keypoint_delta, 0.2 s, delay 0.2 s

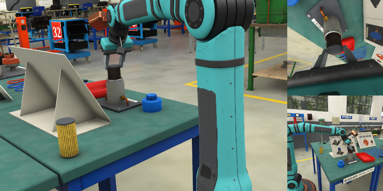R -132 257 1348, -22 86 45, -90 0 -43, 51. Base. Camera 423, -2 28 96, 100 6 0

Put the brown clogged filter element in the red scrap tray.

R490414515491500496509500505 B500500500
